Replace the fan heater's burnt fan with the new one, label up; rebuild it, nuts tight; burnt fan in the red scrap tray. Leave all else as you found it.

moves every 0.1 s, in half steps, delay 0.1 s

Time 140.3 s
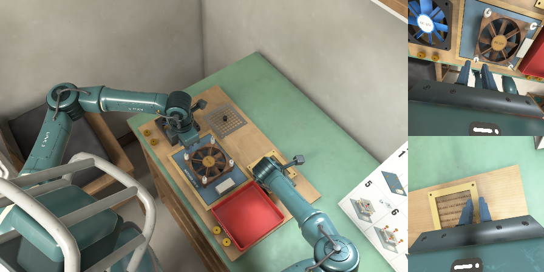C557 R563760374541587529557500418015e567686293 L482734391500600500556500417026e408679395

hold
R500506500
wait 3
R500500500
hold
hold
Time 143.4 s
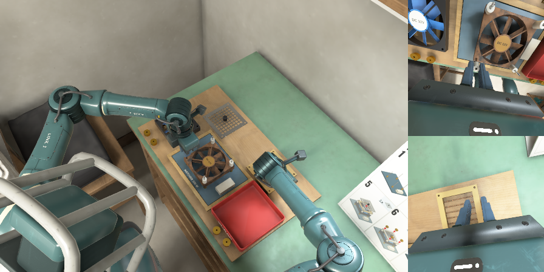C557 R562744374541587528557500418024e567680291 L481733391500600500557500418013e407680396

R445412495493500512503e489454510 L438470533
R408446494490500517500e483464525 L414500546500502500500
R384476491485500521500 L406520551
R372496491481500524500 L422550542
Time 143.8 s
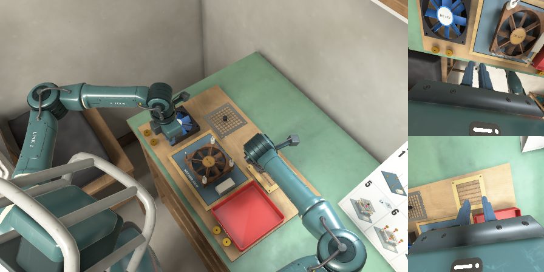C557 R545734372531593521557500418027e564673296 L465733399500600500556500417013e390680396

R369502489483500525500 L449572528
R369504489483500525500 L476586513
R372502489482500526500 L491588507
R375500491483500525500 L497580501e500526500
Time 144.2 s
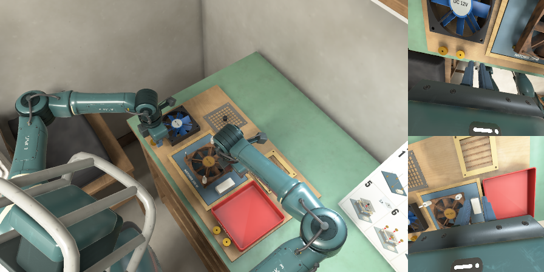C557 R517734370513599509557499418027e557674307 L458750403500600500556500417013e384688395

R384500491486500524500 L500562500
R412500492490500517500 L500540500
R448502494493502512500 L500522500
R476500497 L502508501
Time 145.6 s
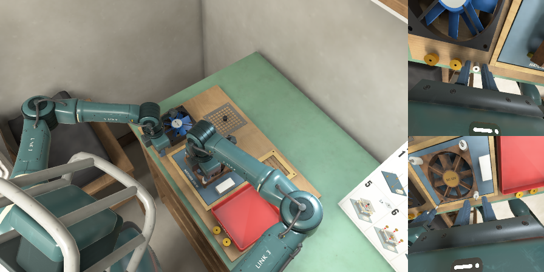C557 R498740368500600500556500417027e550679315 L458760403500600500556500417026e385691395

R502548501
R500530500
R500514500
hold
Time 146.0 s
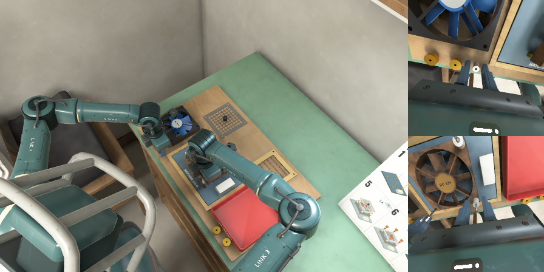C557 R498747368500600500556500417027e550682316 L458760403500600500556500417026e385691395

hold
R500500500500500500473
hold
hold
hold
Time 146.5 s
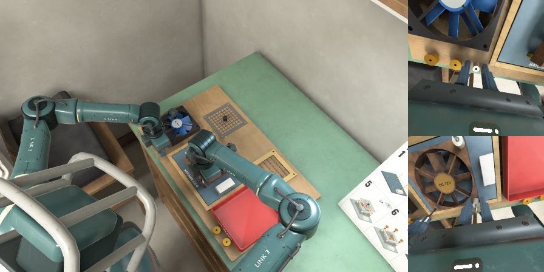C557 R498747368500600500556500417013e550682316 L458760403500600500556500417026e385691395

hold
hold
R500482500 L500484500
R500460500502500501500 L500464500
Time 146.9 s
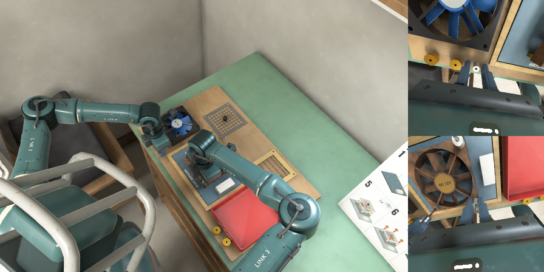C557 R498746368500600500556500417013e550682316 L458759403500600500556500417026e385691395

R499434497 L501434498
R502420489 L505412499
R504438463 L523404500
R506470431 L548414501
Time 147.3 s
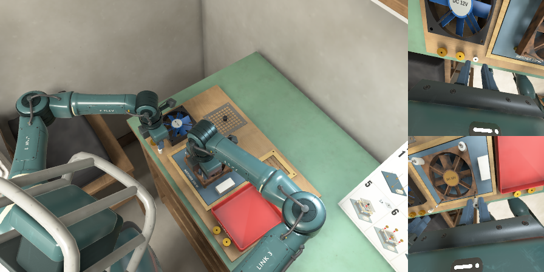C557 R498732365500600501556501417013e553675312 L460742403500600500556500417026e386684395

R510500406 L580442503
R509522396 L604472506
R507550414498500499500 L615490506e617490495
R504572442 L618498505e620494486
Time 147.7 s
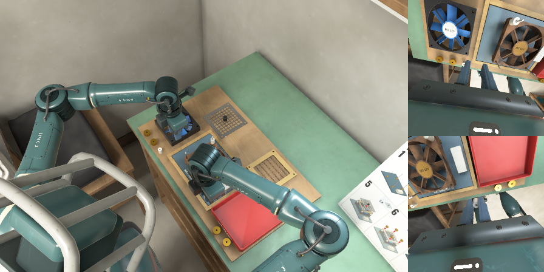C557 R500738343500600501556501417013e561676302 L483734405500600500556500417026e406680396

R503588472 L614500505e612496476
R502590489 L602502505
R499578497e499536506 L577502504
R500562500e498528508 L549502504
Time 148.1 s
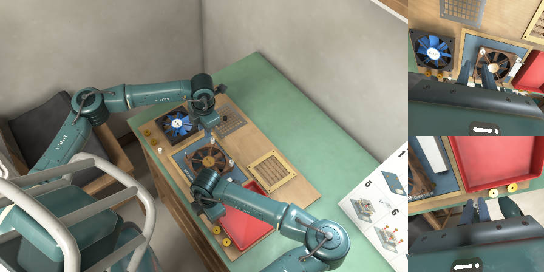C557 R500754341500600500556500417013e562685301 L501734405499600500556500417026e428680390

R499540502e494518506 L523502504
R500522500
R500508500 L500500500
hold
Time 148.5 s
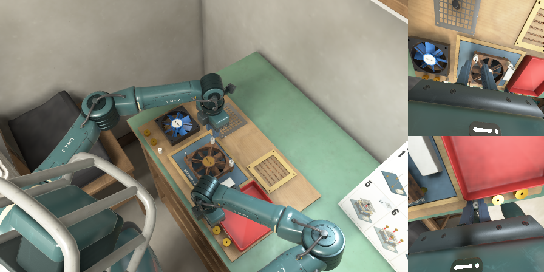C557 R500759341500600500556501417013e562688302 L504734406500600500556500417026e432680388

hold
hold
R500500500
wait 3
R500500500500500500513 L500514500
L500532500498498499500
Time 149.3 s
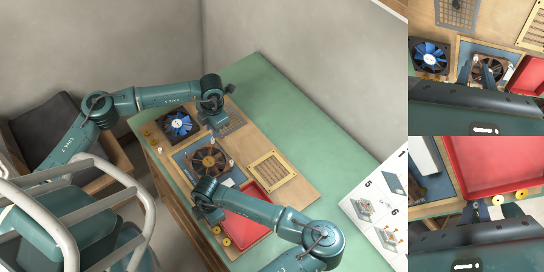C557 R500759341500600500556500417014e562688302 L504734406500600500556500417026e431681389

L498552499
L497560498
L498550499
L500532500
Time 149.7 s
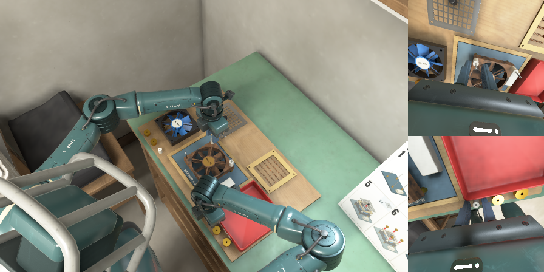C557 R500759341500600500556500417026e562688302 L504745405500600499557499418026e431686389

L500514500
hold
hold
L500500500500500500474
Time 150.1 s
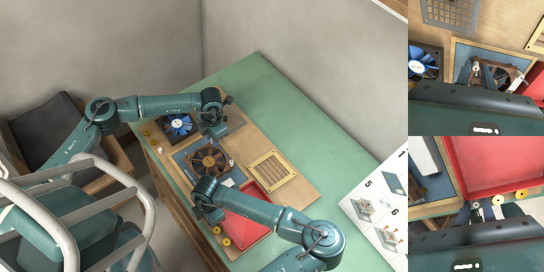C557 R500759341500600500556500417026e562688302 L504748405500600500557500418026e431687389

hold
hold
hold
hold
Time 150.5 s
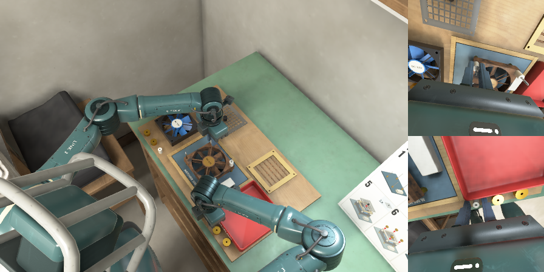C557 R500759341500600500556500417026e562688302 L504748405500600500557500418013e431687389

hold
R500488500 L500482500
R500470500 L499460502502500501500
R500436500 L497434501
R502410504 L490420497
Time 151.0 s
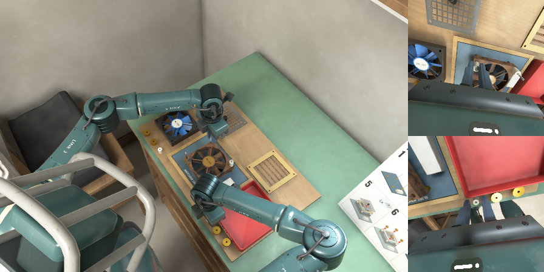C557 R500750341500600501556501417026e562684301 L503737405500600500557500418013e431683389

R510404522 L462438489
R518416544 L430468484
R531444572 L403492479
R542472593 L385504473
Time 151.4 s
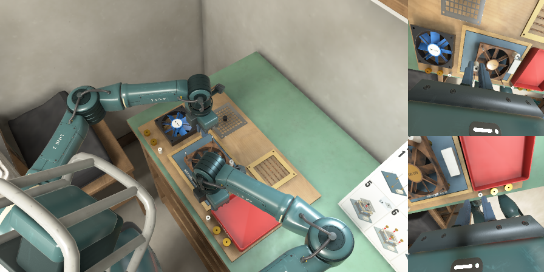C557 R504735350500600501556500417026e561676301 L490731402500600501557501418013e416679394

R548490603e474494536 L379514469
R547498605 L383524470
R547502600 L408548478
R543504591 L441572486
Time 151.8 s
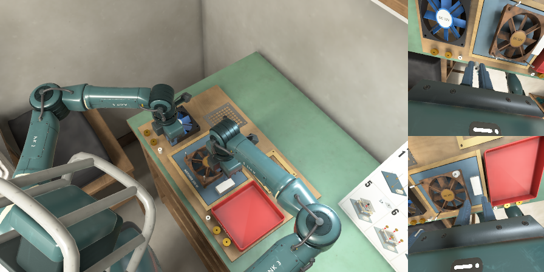C557 R514734372500600500556500417026e555676310 L467736396501600501557501418013e392681396

R533502569 L472588492
R520502545 L490590497
R510502522 L497578498
L498562499
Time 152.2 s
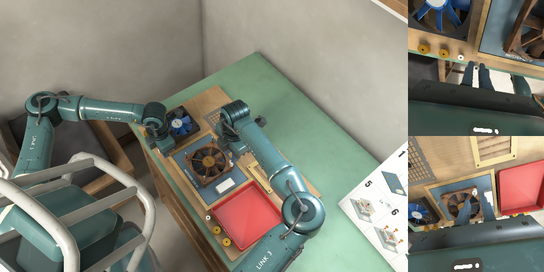C557 R519734383500600500556500417026e551677315 L463754395499600500557501418013e390690396

L500540500e503514499
L502522501e504502500
L500510500
hold
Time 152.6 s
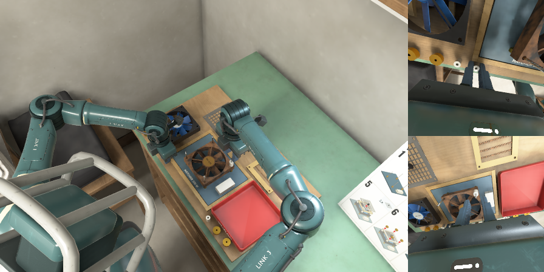C557 R519734383501600500556500417026e551677315 L463760395500600500557501418013e390691396

hold
hold
L500500500
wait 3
R500514500499500502500 L500500500500500500513
R500532500
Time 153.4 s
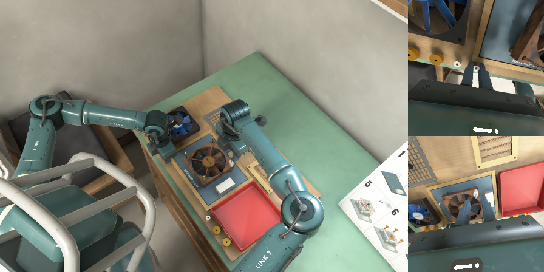C557 R519734383500600501556500417026e551678315 L463760395500600500557501418013e390691396

R502550501
R502558501
R502548501
R500530500
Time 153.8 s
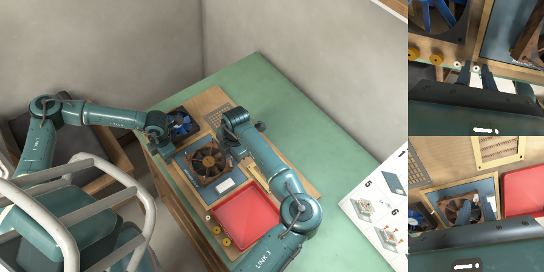C557 R520745383500600500556500417026e551683315 L463760395500600500557501418026e390691396

R500514500
hold
hold
R500500500500500500474
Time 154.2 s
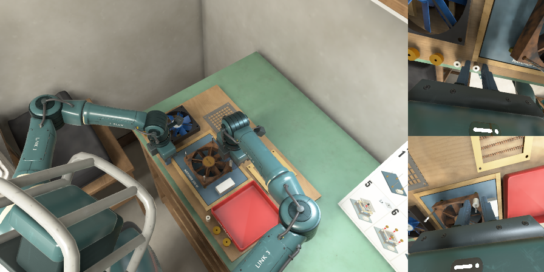C557 R520747383500600500556500417026e551684315 L463760395500600500557501418026e390691396

hold
hold
hold
hold
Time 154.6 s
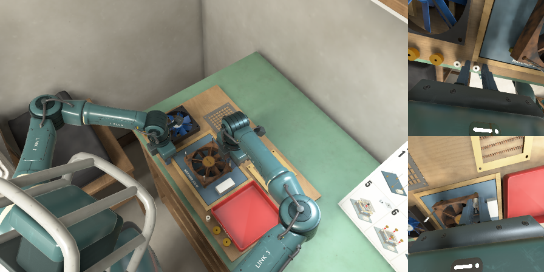C557 R520747383500600500556500417013e551684315 L463760395500600500557501418026e390691396

hold
R500484500 L500488500
R500466500 L500468500
R500440500 L500436500
R496426495 L504412505
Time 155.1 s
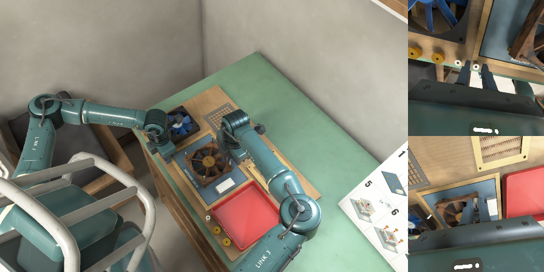C557 R520743383500600500556500417013e551681315 L463755395500600500557500418026e389688396

R486434480 L518406517
R473458460 L534416532500502500540
R455482438 L556444554500502500540
R442496421 L572474571500500500540
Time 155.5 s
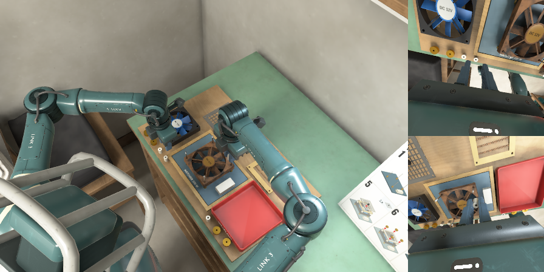C557 R515731377500600501556500417013e554675311 L469736401500600501556500417034e396681396

R434504412 L569502567500500500540
R433508409 L554522553500500500540
R438522416 L532534533500500500540
R445540428 L512536514501500498540
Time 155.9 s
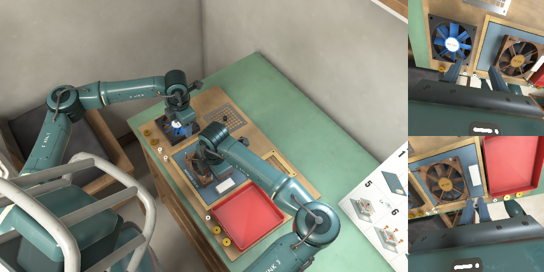C557 R502732358500600501556501417013e557675307 L482737413500600499556500417068e410683395

R463562450498500499500e500516504 L502524504503500499537
R480576472e498526508
R493582489
R498582496
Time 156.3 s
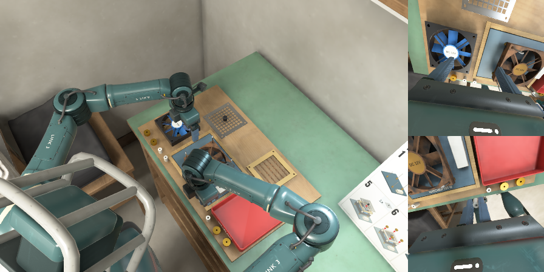C557 R495745349500600500556500417013e557681309 L482741414500600500556500417104e410685395

R500566500
R500548500
R499530502
R500520500
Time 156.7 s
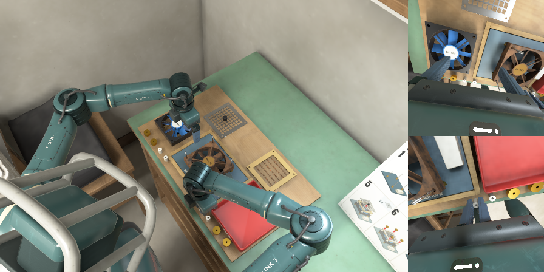C557 R495759349500600500556500417013e556687310 L482741414500600500556500417110e410685395

hold
hold
hold
R500502500500500500513
